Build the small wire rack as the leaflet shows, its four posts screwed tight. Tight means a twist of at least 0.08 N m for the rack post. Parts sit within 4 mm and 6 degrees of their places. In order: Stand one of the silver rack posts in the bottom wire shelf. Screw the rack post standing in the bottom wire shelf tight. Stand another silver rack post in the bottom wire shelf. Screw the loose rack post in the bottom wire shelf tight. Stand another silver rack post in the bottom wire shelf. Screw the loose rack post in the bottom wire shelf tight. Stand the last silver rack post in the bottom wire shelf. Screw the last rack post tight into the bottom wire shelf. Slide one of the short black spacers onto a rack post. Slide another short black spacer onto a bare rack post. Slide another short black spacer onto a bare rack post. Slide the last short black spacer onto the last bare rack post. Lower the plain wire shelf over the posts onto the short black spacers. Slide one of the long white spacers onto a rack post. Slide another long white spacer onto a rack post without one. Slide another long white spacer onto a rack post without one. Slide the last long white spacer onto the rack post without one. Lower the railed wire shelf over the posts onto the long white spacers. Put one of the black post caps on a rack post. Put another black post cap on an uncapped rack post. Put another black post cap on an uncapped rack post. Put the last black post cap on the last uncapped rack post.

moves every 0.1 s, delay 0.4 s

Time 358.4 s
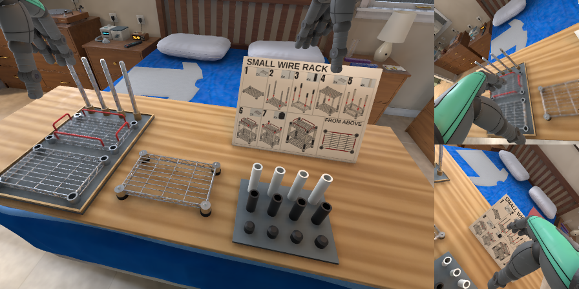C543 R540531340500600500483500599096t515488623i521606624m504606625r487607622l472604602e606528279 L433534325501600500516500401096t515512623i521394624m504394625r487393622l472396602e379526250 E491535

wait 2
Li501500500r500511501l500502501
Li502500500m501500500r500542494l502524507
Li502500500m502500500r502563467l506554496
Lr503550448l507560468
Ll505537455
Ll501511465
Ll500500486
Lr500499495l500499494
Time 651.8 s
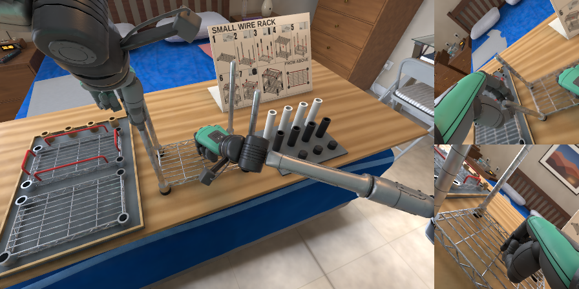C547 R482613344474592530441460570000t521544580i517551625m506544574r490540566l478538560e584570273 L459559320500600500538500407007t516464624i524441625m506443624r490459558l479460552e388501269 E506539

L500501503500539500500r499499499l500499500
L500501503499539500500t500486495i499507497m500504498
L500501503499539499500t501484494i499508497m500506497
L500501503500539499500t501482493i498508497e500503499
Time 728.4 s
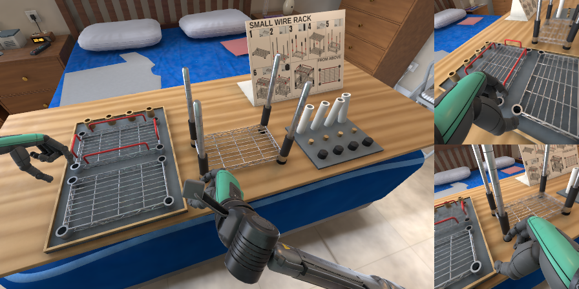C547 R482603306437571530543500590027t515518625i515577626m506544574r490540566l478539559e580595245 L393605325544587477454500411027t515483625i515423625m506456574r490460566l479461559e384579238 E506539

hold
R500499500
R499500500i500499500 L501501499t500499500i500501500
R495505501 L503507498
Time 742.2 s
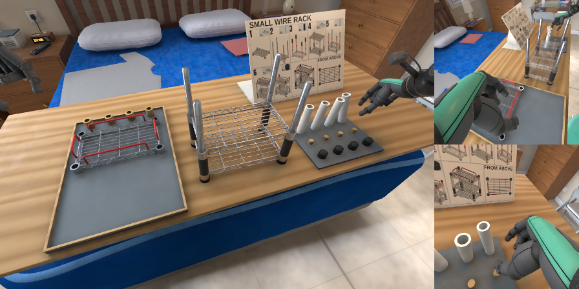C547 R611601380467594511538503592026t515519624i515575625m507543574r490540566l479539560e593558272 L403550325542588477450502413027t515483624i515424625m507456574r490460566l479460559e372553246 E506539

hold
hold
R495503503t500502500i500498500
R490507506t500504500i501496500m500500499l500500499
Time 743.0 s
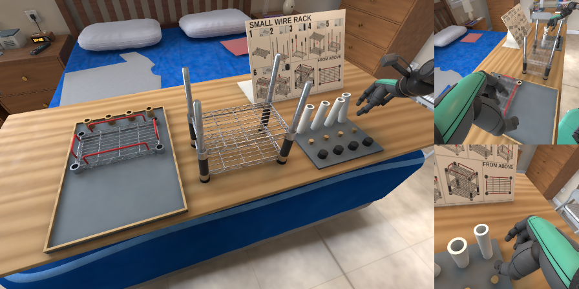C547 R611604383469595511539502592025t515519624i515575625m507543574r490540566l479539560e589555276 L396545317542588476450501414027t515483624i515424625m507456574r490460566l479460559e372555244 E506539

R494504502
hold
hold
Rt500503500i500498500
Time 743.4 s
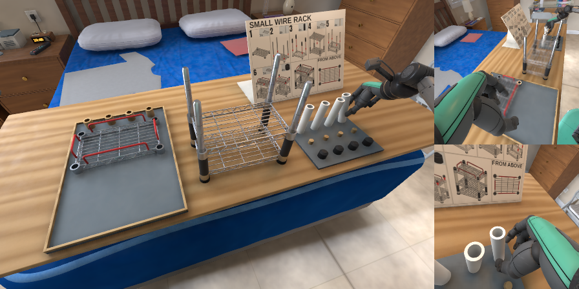C547 R605608387469595510538502592021t515522624i515572625m506543574r490540566l479539559e585554279 L396545317542588476450501414027t515483624i515424625m507456574r490460566l479460559e372555244 E506539

Rt500505500i500496500
Ri500496500
Rt500504500i500495500
Rt500504500i500495500
Ri499495500
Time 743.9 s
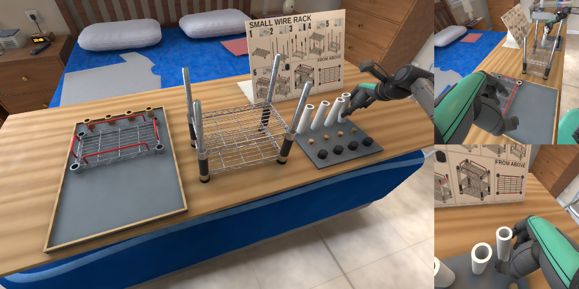C547 R603609387469595510538502592022t515521624i515573625m506543574r490540566l479539559e584555280 L396545317542588477450501414027t515483624i515424625m507456574r490460566l479460559e372555244 E506539

Rt500504500i500495500
Rt500504500i500495500
Rt500501500i500498500
Rt500504498i500494498m500500499r500500499
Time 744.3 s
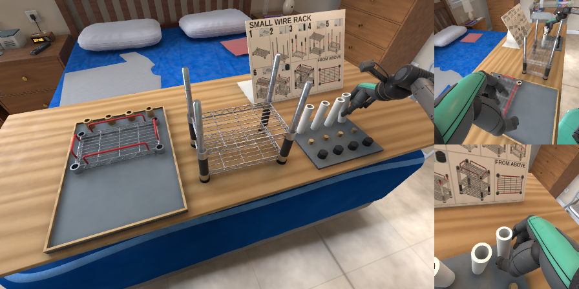C547 R603609387469595510538502592014t515526624i516568625m506543574r490540566l479539559e584555280 L396545317542588476450501414027t515483624i515424625m507456574r490460566l479460559e372555244 E506539

R500500500t500507498i501493498m501500497r500500497l501500497
Rt500509498i501492498
Rm500500497r500500497
Rm500500497r500500497l500500498
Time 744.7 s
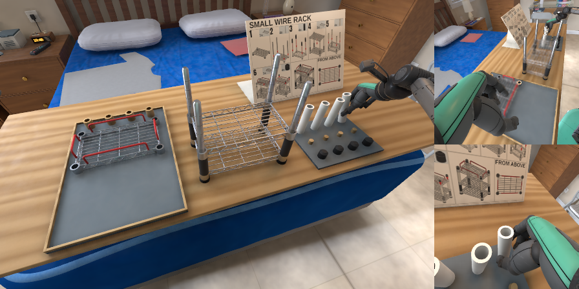C547 R603609387469595510538502592011t515528625i515565626m506543574r490540566l479539559e584555280 L396545317542588476450501414027t515483624i515424625m507456574r490460566l479460559e372555244 E506539

Rt501507499m500500497l500500498
R500498500m500500497r500500497l500501498
R499489501
R498478501500500501500t501508498m500500497r500501498l500501498
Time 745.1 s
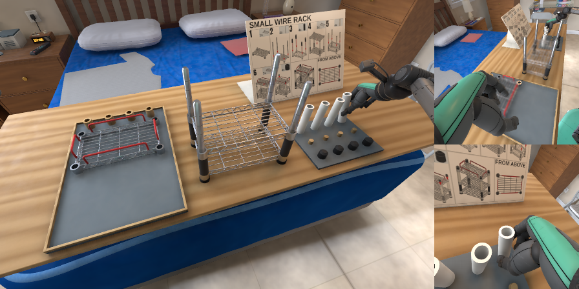C547 R603609387469595510538502592010t515529624i515564626m506543570r490540562l479539556e584554280 L396545317542588476450501414027t515483624i515424625m507456574r490460566l479460559e372555244 E506539

R498462501501500502500
R498451501501499503500
R499443500501498503500t501507498m500501499r500501499l500501499
R497441499502497504500
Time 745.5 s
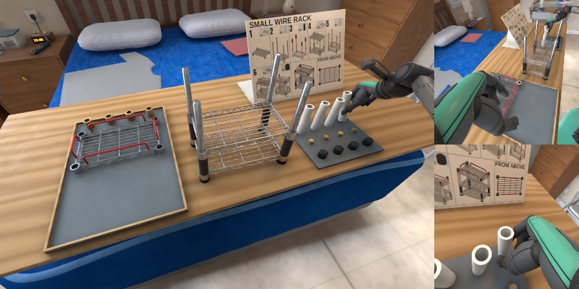C547 R603606388469595510538502592010t515529625i515564626m507543567r490540559l479540554e584554279 L396545317542588476450501414027t515483624i515424625m507456574r490460566l479460559e372555244 E506539

R490442497502497505500
R480446495502498505500r500501499e510491497
R467453493502498505500
R459461490502497505500
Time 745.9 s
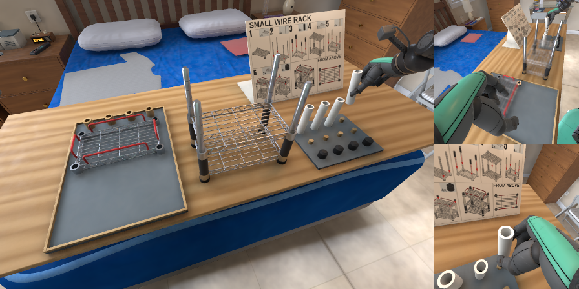C547 R602586388466593511537502593010t515529624i515564626m507544565r490541558l478541552e587551279 L396545317542588476450501414027t515483624i515424625m507456574r490460566l479460559e372555244 E506539

R452467489502497505500
R450469489501497505500
R449471489501497505500
R449471488502497505500
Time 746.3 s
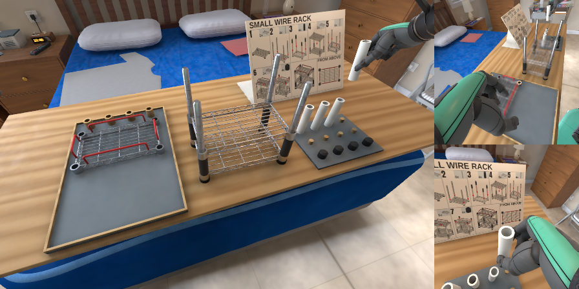C547 R592566386459590513534501594010t515529624i515564626m507544565r490542557l478541552e591548277 L396545317542588476450501414027t515483624i515424625m507456574r490460566l479460559e372555244 E506539

R449471488502498505500
R449471489502498505500
R452473489501497504500
R457476490501497504500
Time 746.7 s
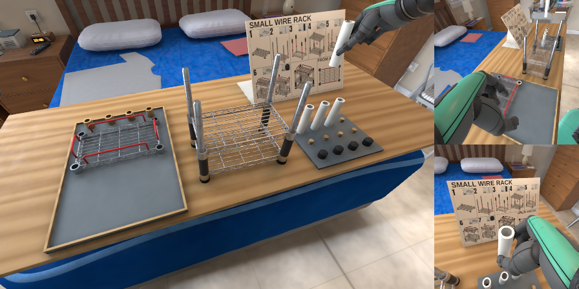C547 R572553381453587514530501595010t515529624i515564626m507544565r490542557l478541552e591551276 L396545317542588476450501414027t515483624i515424625m507456574r490460566l479460559e372555244 E506539

R467480492501498503500
R477486495501499502500
R489493498
R496498499
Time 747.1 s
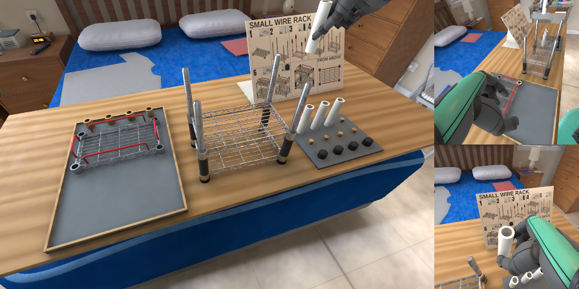C547 R552542376448584514527500596010t515529624i515564626m507544565r490542557l478541552e588552278 L396545317542588476450501414027t515483624i515424625m507456574r490460566l479460559e372555244 E506539

hold
hold
R493504501
R484509503501500498500
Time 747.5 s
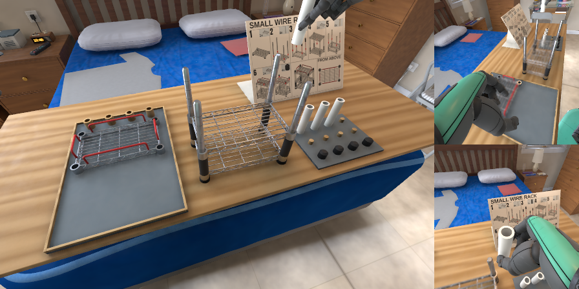C547 R544537375446583515526500597010t515529624i515564626m507544565r490542557l478541552e584551280 L396545317542588476450501414027t515483624i515424625m507456574r490460566l479460559e372555244 E506539

R476514504502500497500e494504502
R476516505502500496500
R484516503
R494516501
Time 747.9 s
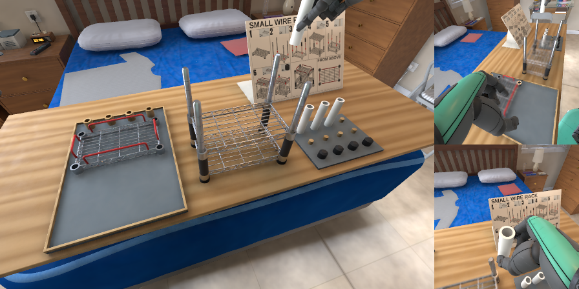C547 R542538375446583515526500597010t515529624i515564626m507544565r490542557l478541552e584551281 L396545317542588477450501414027t515483624i515424625m507456574r490460566l479460559e372555244 E506539

R500515499
R501513499
hold
R500502500
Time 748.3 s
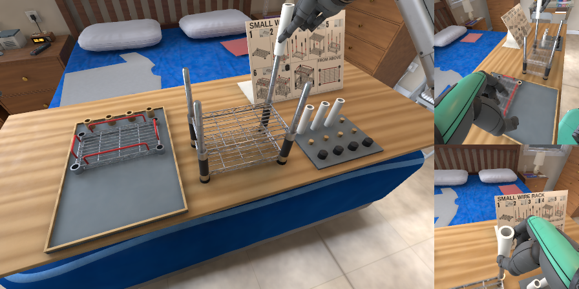C547 R534545377450585516526497597010t515529624i515564626m507544565r490542557l478541552e582554281 L396546317542588476450501414027t515483624i515424625m507456574r490460566l479460559e372555244 E506539

hold
hold
R500508500
R499517500
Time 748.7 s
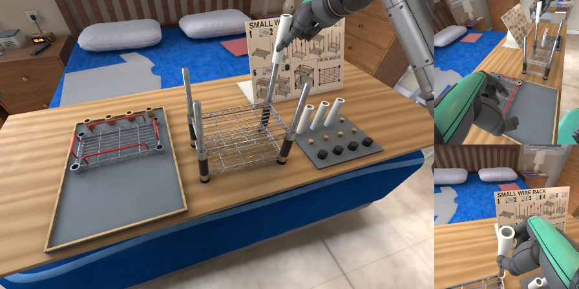C547 R534549376449585516526497597010t515529624i515564626m507544565r490542557l478541552e582557280 L396546317542588476450501414027t515483624i515424625m507456574r490460566l479460559e372555244 E506539

R500528500
R500534500
R500539499
R500540499
R501540500
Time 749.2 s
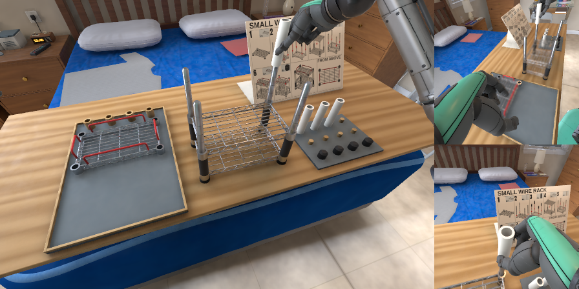C547 R534553377449585516526497597010t515529624i515564626m507544565r490542557l478541552e582558279 L396546317542588477450501414027t515483624i515424625m507456574r490460566l479460559e372555244 E506539

R500537500
R500529500
R500520500t501506499i500494499
R500510500t500502500i500498500
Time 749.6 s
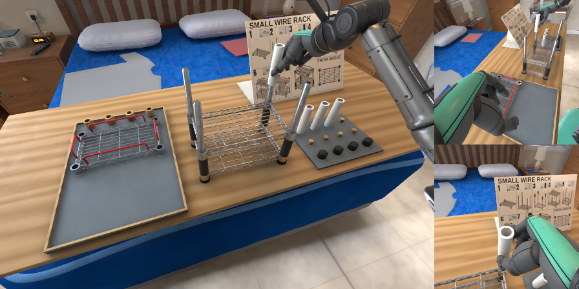C547 R534567377449585516526497597010t515529624i515564626m507544565r490542557l478541552e583566275 L396546317542588476450501414027t515483624i515424625m507456574r490460566l479460559e372555244 E506539

Rt500499500i500501500
Rt500499500i500501500
Rt500498500i500502500
Rt500498500i500502500
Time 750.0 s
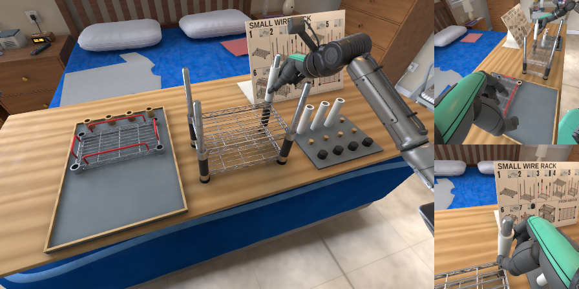C547 R534580377449585516526497597010t515529624i515564626m507544565r490542557l478541552e583571272 L396546317542588476450501414027t515483624i515424625m507456574r490460566l479460559e372555244 E506539

Rt500495500i500506500m500500502r500500501l500499501
Rm500501504r500500503l500499504
Rm500500504r500499503
Rt500499500m500500506r500497504l500500503
